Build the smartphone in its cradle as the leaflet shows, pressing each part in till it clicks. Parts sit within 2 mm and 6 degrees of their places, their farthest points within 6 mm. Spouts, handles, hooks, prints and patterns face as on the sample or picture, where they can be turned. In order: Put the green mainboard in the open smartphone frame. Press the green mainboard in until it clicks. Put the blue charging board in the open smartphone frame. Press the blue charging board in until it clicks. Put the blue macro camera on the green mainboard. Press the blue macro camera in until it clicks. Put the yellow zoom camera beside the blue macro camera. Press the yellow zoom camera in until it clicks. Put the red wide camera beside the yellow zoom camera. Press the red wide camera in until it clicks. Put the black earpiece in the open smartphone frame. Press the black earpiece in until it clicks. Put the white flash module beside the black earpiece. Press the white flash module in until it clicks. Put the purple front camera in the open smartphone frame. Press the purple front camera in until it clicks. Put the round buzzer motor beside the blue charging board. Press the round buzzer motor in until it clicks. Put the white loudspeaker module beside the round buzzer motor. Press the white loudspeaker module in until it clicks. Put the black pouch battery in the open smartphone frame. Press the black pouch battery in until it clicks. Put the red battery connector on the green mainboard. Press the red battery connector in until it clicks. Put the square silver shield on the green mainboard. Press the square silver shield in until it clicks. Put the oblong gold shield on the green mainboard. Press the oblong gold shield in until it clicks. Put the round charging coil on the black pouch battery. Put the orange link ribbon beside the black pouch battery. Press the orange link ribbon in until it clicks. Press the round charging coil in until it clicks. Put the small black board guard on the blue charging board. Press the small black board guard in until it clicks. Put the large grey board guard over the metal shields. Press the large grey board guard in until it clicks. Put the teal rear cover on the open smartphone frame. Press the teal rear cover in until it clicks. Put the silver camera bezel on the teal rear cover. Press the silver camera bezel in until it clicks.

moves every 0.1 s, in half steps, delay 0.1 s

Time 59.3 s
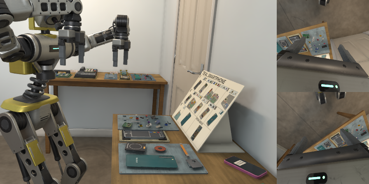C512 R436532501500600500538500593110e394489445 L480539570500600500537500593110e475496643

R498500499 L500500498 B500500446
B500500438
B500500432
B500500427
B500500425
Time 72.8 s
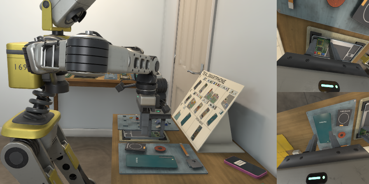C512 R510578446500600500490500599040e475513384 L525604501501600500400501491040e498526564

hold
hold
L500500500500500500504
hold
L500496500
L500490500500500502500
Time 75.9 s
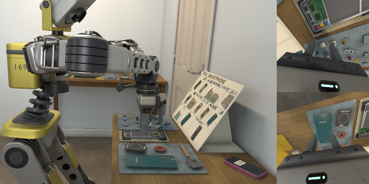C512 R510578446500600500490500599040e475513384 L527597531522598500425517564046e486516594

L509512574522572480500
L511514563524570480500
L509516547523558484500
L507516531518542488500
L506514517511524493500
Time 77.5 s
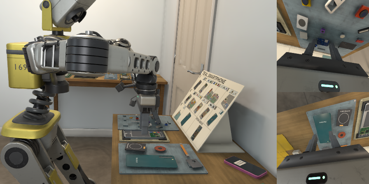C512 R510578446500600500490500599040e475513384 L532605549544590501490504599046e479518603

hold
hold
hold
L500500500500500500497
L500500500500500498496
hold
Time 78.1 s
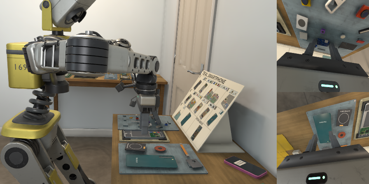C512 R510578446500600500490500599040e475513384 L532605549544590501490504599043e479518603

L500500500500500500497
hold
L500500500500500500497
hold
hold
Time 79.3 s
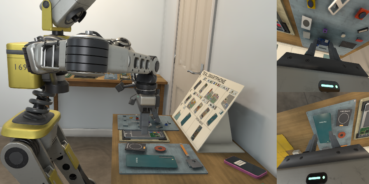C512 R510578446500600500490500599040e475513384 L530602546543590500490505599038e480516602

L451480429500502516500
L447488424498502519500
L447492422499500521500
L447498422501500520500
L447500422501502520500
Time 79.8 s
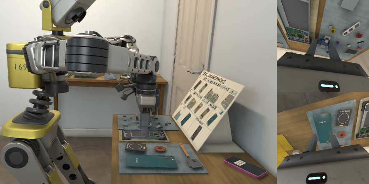C512 R510578446500600500490500599040e475513384 L517597527528596500490503599038e488512591

L447504424500502518500e532504433
L447508424498500519500
L451512431498500519500
L460514442500502518500
L469516454500502516500
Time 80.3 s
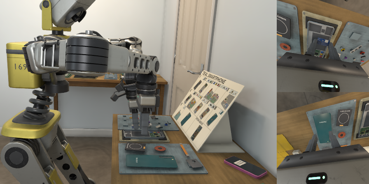C512 R510578446500600500490500599040e475513384 L501599505508600500490500600038e496516570

L478516468499500513500
L488514484
L496512493499500502500
hold
hold
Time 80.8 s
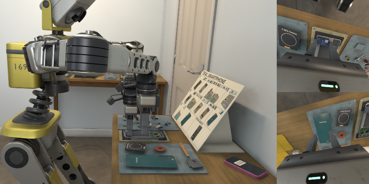C512 R510578446500600500490500599040e475513384 L497602499500600500491500600038e497520566

hold
hold
hold
L502504501488498494500
L504506501479496488500
L502506501484498491500
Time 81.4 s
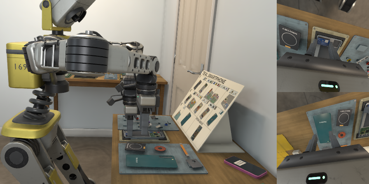C512 R510578446500600500490500599040e475513384 L497603499503600494490506599038e497520568

hold
L500502498
hold
hold
L500500500500500500504
hold
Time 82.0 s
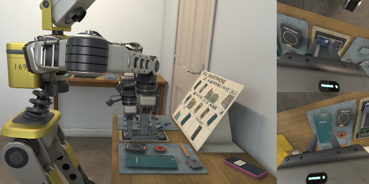C512 R510578446500600500490500599040e475513384 L497604499505599489490511599038e496521572

L500500500502500501500
L500498500512500506500
L502494500521500510460
L503494503516500509460
L504498507505500503460
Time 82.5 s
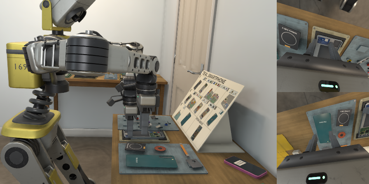C512 R510578446500600500490500599040e475513384 L498603499502600497489503599040e497520567

L504502507500500500500
L503506503
L500510500
L500514498
L500516500
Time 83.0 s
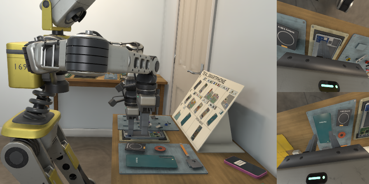C512 R510578446500600500490500599040e475513384 L498604500500600500489500599000e497521567

L499522502
L499530504
L499536504
L499536504
hold
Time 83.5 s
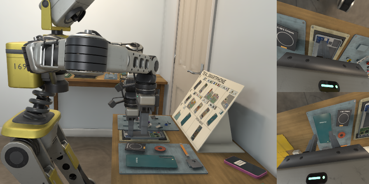C512 R509578446500600500490500599040e475512384 L498605500501600499490501599000e497522567

hold
hold
R504502499 L502502500500500500510
L502502500500500500505
hold
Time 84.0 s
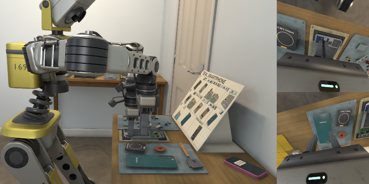C512 R510578446500600500490500599040e475513384 L499604500500600499490501599009e497521567

hold
hold
L501496506
L507486511500502500518
L521476522500504500500
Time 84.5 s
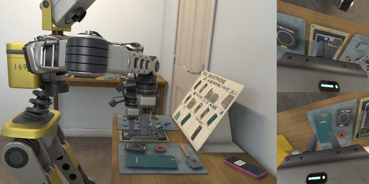C512 R510578446500600500490500599040e475513384 L499603500500600498490502600008e497521568

L539474542502506500500
L552476554500510500500
L560482562500514500500
L563488567500514500500
L563494569502514500500
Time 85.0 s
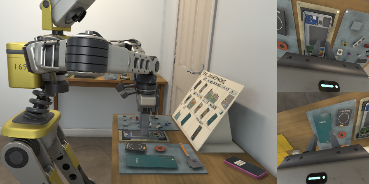C512 R510578446500600500490500599040e475513384 L513598515500600499500501600018e493517580

L565498569502514500500
L565500567500514500500
L565504567500514500500
L563508567502516500500
L558512563502516500500
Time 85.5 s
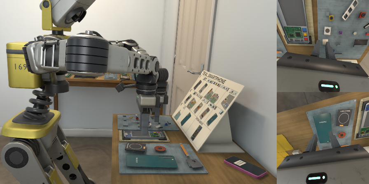C512 R510578446500600500490500599040e475513384 L530598532500600500512500599018e490518587

L549514552500514500500
L538516538500512500500
L527518527502508500500
L516516515502504500500
L506512507500502500500
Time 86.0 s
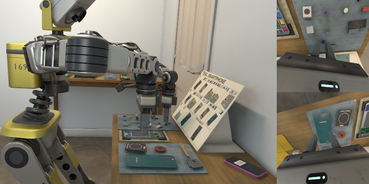C512 R510578446500600500490500599040e475513384 L541602544499600500523500597018e490522588

hold
hold
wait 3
L501500498
L503502495500500498500
L503506495
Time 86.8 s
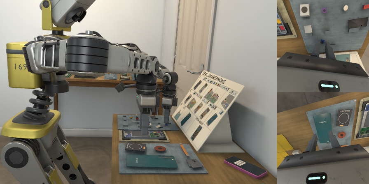C512 R510578446500600500490500599040e475513384 L541603544500600500523500597018e490523587

L501508498
L500508500
L500508500
L500506500
hold
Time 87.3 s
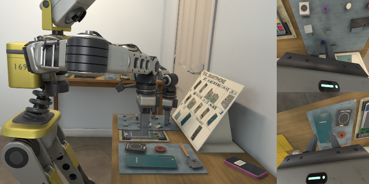C512 R510578446500600500490500599040e475513384 L542605543500600500523500597018e490524587

hold
L498500500500500500497
hold
hold
L500500500500500500497
hold
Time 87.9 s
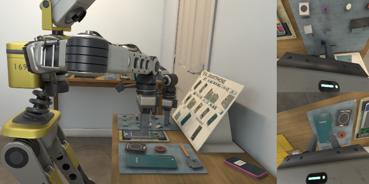C512 R510578446500600500490500599040e475513384 L541605543500600500524500597015e490524587

L500500500500500500497
hold
hold
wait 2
L500492498
L496482493
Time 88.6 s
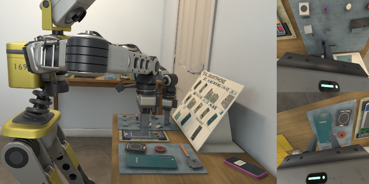C512 R510578446500600500490500599040e475513384 L541605543500600500524500597009e490524587

L487472480500494500500e502476500
L477468464500488500500
L465472447500486500500
L456480434500482500500
L452490427500480500500
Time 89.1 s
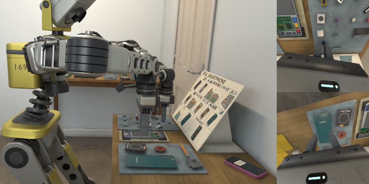C512 R510578446500600500490500599040e475513384 L535598534500600500515500599009e491519586

L452498427500480502500
L456508434500480502500
L462516443500480500500
L472520459498484500500
L482520473498488500500
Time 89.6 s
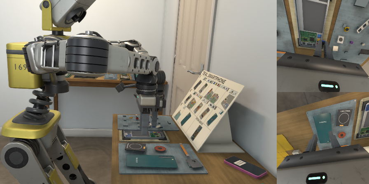C512 R510578446500600500490500599040e475513384 L523599516500600501496499600009e494518578

L491516486500492500500
L496512493
L500506498
hold
hold
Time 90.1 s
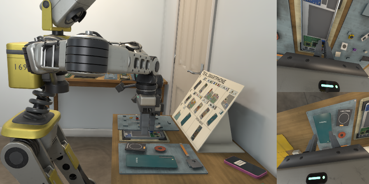C512 R510578446500600500490500599040e475513384 L521602513500600500491500600009e495520575

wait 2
L500502502499500496500
L500502502501500494500
L500504500
L500504498500500498500
L500504500
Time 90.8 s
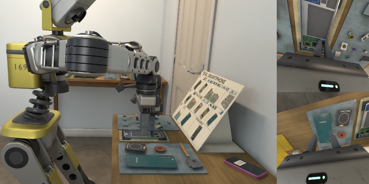C512 R510578446500600500490500599040e475513384 L521603514503600500491500600009e495520575

hold
hold
L500500500502500500504
hold
L500498500500500500500
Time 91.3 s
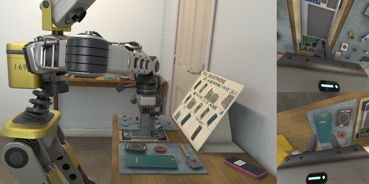C512 R510578446500600500490500599040e475513384 L521603514503600501491500600013e495520575

L500492500499500504500
L500488500497500507500
L500490500
L500496500500500502487
L500502500
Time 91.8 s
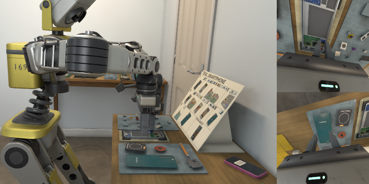C512 R510578446500600500490500599040e475513384 L521601514500600500491500600013e495520576

L500506500
L500510502
L500512500
L500516500
L500526502
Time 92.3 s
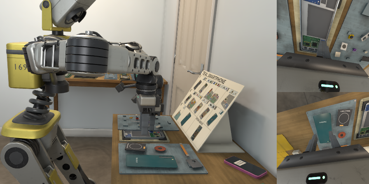C512 R510578446500600500490500599040e475513384 L521603514500600500491500600000e495521575

L499534502
L499540502
L499542502
hold
hold
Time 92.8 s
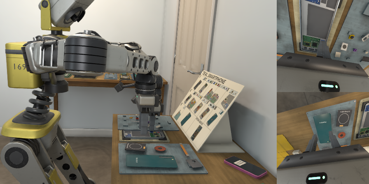C512 R509578446500600500490500599040e475513384 L521603514501600500491500600000e495521575

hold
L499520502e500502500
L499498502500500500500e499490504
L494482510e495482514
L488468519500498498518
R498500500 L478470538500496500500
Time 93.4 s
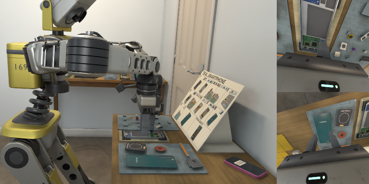C512 R510578446500600500490500599040e475513384 L521602515500600500491500600000e495519576

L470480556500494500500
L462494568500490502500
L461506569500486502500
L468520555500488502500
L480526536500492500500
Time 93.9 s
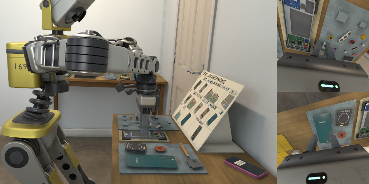C512 R510578446500600500490500599040e475513384 L513598530500600500483500599018e487515592

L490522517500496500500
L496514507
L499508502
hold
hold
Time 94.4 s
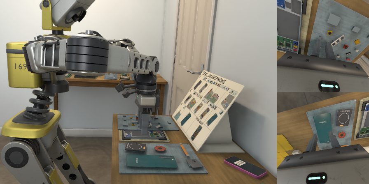C512 R510578446500600500490500599040e475513384 L510602535500600500480500598018e485518596

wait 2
L498492500
L492482502500498500500
L475478506500494500500
L457484508500492500500
L459502508500490500500e489494513
